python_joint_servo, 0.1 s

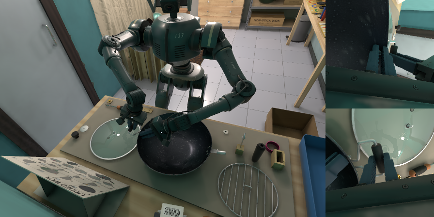R joints 105 -2 -125 64 -69 83 -123, 528 -48 110, 0 -32 -95, 1 -95 32, 17. L joints 63 38 -79 87 -64 30 24, 549 22 95, 28 -85 -45, -7 -48 87, 7. Torso joints 350. Base. Camera 951 367 748, -63 -35 -69, -39 91 -10
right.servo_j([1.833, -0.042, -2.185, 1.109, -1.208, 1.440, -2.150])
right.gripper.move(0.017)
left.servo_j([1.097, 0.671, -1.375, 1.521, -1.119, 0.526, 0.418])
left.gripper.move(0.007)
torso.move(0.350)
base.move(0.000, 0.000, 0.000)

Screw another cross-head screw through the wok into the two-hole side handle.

right.servo_j([1.833, -0.044, -2.182, 1.106, -1.206, 1.438, -2.149])
right.gripper.move(0.000)
left.servo_j([0.965, 0.632, -1.200, 1.473, -1.095, 0.622, -0.172])
left.gripper.move(0.005)
